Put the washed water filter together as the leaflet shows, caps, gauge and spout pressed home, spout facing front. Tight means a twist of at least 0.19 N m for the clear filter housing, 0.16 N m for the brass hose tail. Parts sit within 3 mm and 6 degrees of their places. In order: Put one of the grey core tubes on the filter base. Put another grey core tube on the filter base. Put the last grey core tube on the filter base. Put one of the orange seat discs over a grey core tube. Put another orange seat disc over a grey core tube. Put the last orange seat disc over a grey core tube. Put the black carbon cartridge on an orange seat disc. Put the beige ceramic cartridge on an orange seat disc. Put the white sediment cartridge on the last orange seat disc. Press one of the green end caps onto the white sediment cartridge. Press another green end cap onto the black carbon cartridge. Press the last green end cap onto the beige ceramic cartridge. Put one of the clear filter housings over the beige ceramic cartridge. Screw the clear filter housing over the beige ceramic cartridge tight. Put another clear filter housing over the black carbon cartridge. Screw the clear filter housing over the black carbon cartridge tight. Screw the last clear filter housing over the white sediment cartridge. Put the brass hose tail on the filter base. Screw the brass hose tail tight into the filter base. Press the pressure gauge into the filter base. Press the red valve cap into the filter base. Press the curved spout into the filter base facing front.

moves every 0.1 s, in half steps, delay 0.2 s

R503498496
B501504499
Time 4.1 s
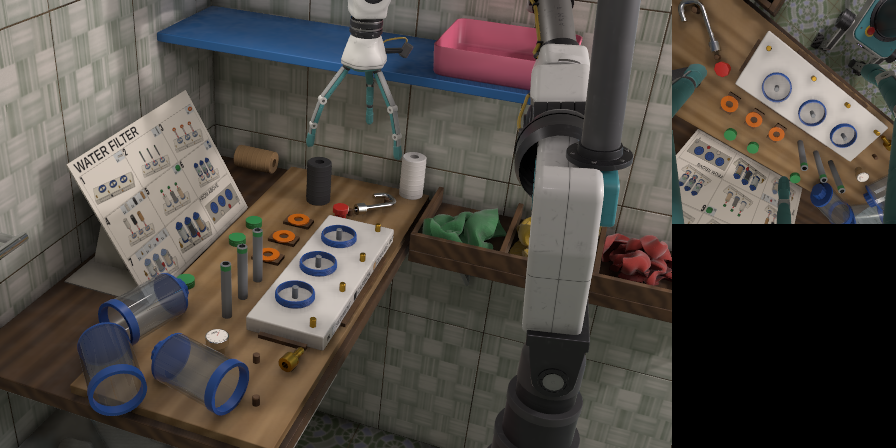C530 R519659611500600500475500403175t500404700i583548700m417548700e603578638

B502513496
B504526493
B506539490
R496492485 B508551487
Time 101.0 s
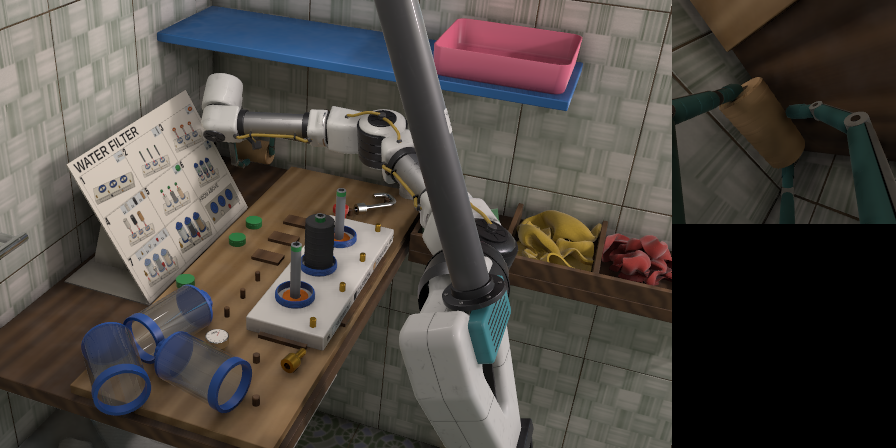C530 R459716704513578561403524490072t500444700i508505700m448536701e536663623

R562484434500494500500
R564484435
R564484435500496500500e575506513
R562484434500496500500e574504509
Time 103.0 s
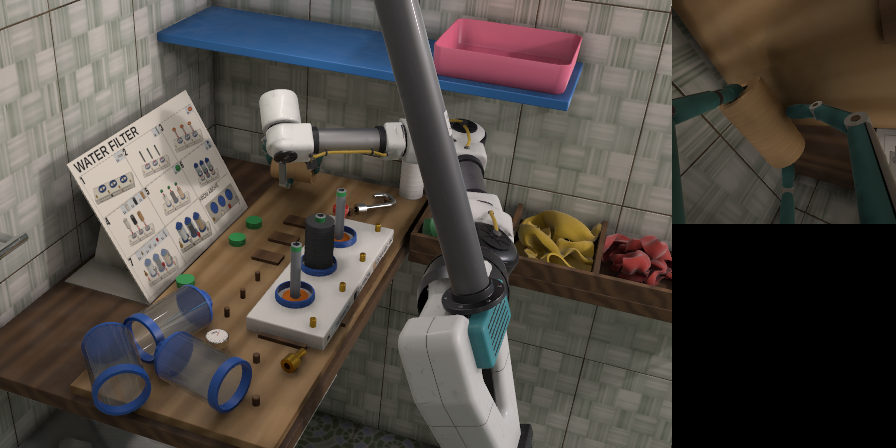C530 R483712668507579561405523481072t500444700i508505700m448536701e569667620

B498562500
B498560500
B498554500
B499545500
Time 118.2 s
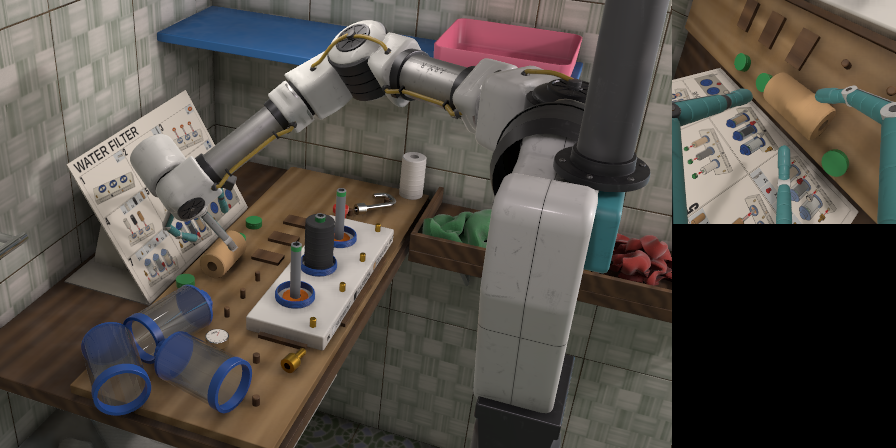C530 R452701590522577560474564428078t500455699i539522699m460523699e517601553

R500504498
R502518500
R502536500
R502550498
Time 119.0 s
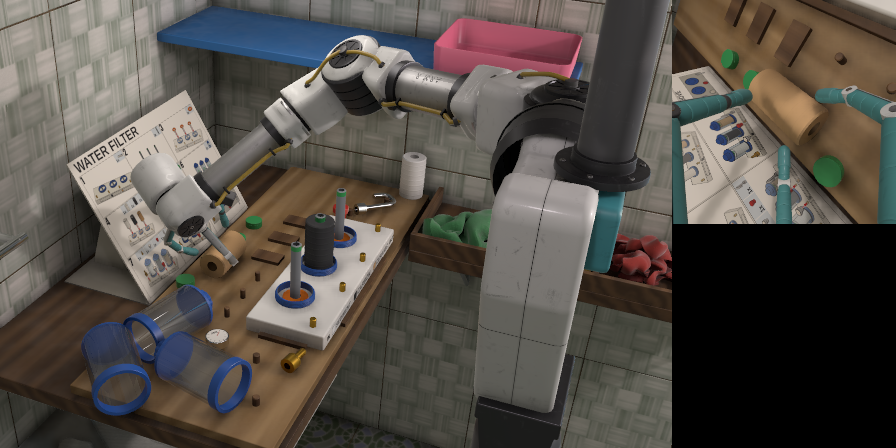C530 R452712591522577560474564428078t500455699i539522699m460523699e515608551

hold
hold
hold
Ri493496500m507496500
Rm506496500
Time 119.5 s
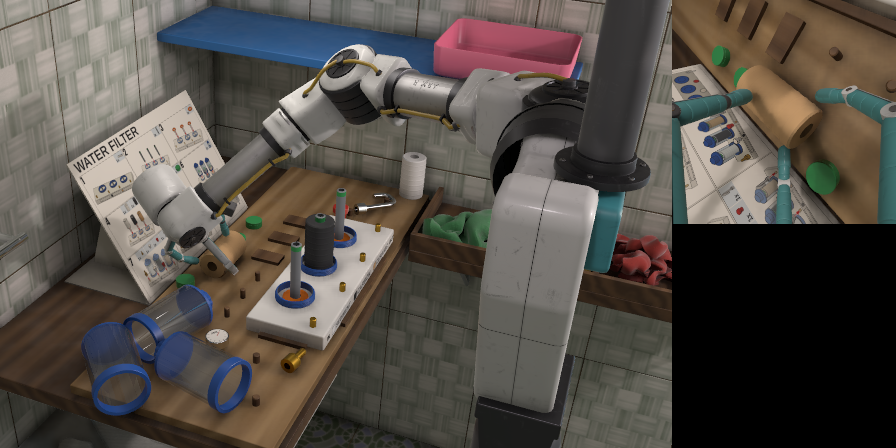C530 R452715590522577560474564428078t500455699i539522699m460523699e515610550

Ri493496500m506496500
Ri494497500m506497500
Ri494497500m506497500
Ri494497500
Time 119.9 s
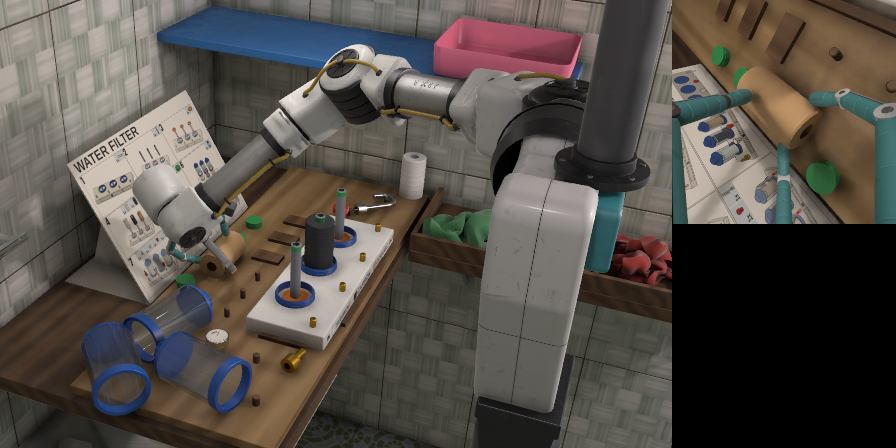C530 R452715590522577560474564428067t500455699i532518700m467519699e515610550

Ri494497500m506497500
hold
hold
Ri494499499m506499500
hold
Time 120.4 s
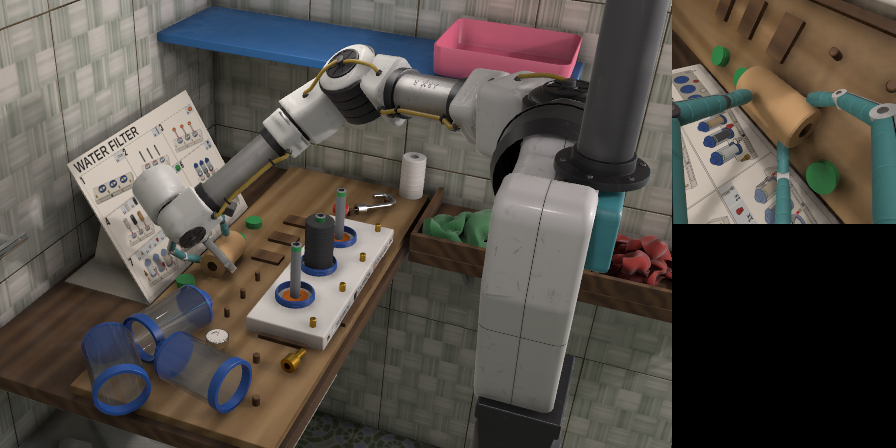C530 R452715590522577560474564428065t500455699i531516701m468517700e515610550

hold
R503482505485500506500
R505466509472500510500
R505452509461500515500
R504450503459500516500
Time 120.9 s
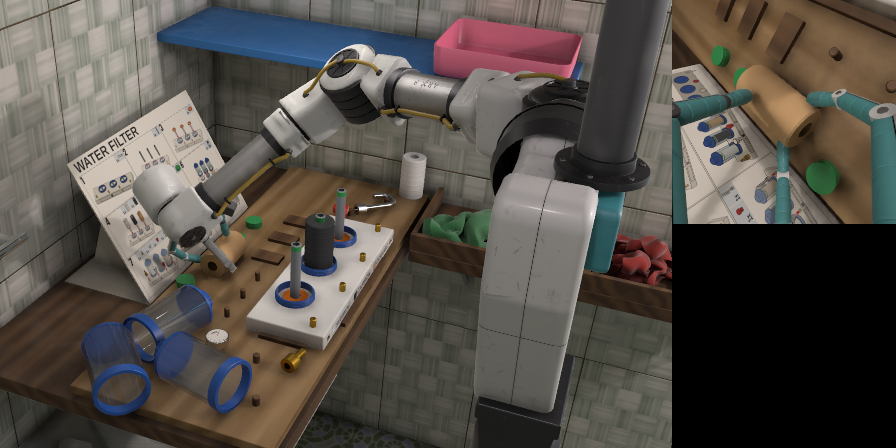C530 R452714591521579557473561425065t500455699i531517701m468518701e518607553

R501452494457500516500
R498456488457500516500
R495460481457500516500
R495466479457500516500
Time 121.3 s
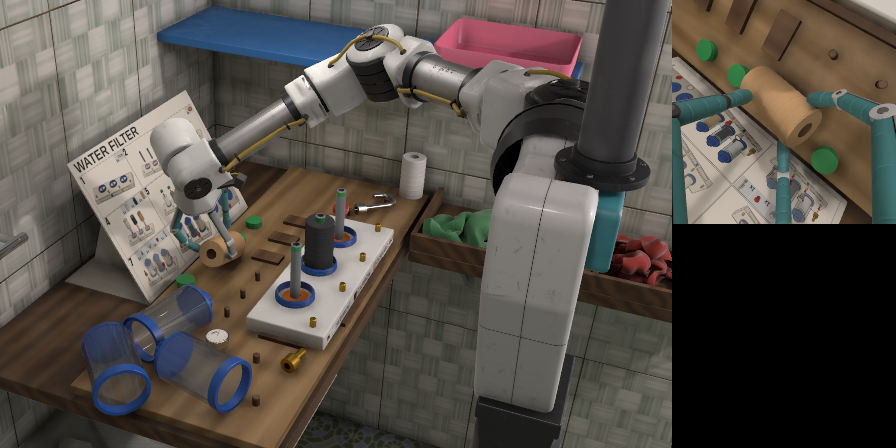C530 R452707590513592537469539413065t500455699i531517701m468518701e528602560

R499472492457500516500
R506478511457500516500
R515484533458500514500e519508509
R519490547457500516500e512514504
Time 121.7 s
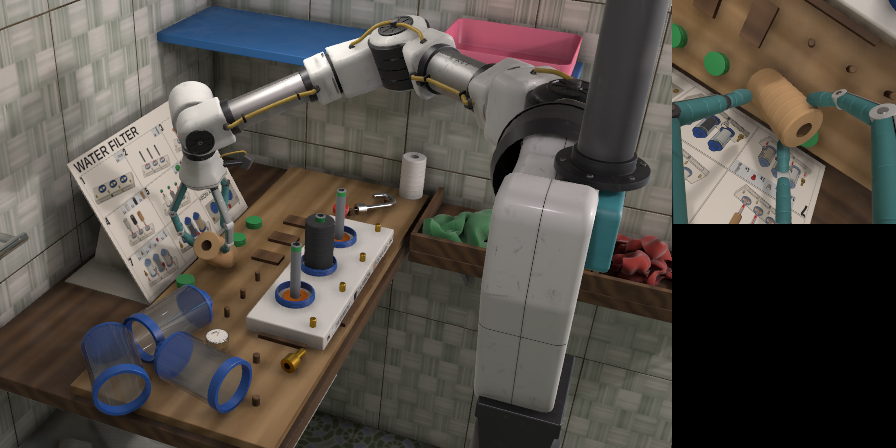C530 R451703587504599512466513407065t500455699i531517701m468518701e535600564

R522496556457500516500e493524495
R522502556459500516500
R519506547466500513500
R515506539474500510500
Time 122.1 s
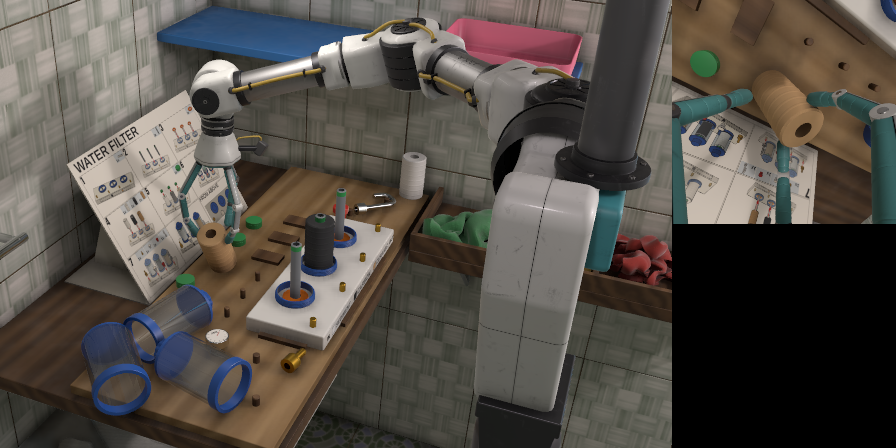C530 R453702593495599487466486407065t500455699i531517701m468518701e536603564

R512506530480500509500
R514508516485500506500
hold
R509502493496500501500
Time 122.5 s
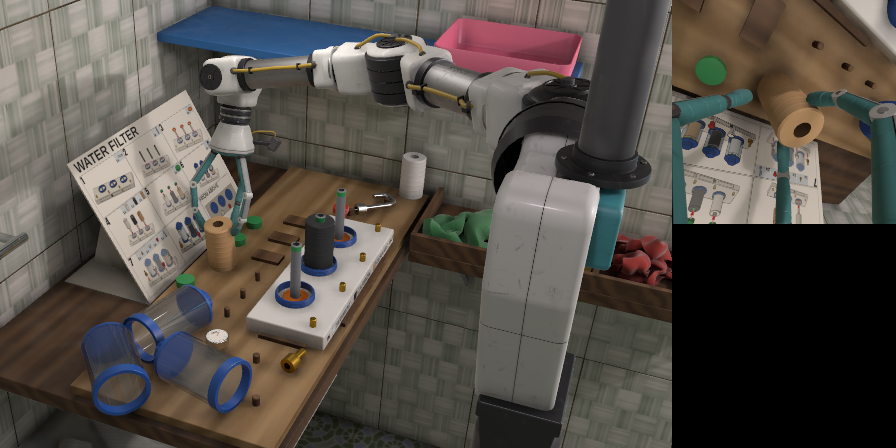C530 R454703600489595471468469411065t500455699i531516700m468518701e526609558

hold
hold
hold
R512480490502504500500e540476530
